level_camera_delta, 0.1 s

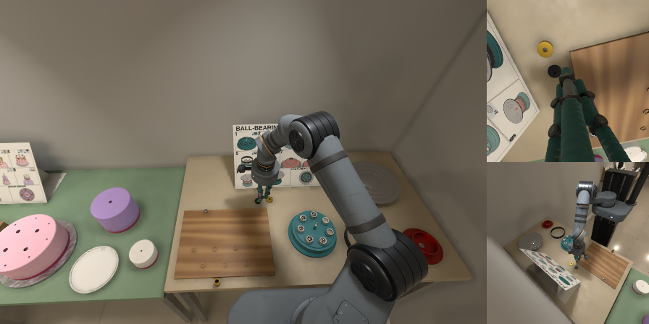R 78 794 544, 0 100 1, 52 1 -85, 18. Base. Camera 877, 0 73 68, 100 0 0

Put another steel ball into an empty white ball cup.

R549494480499500500494 B500500500
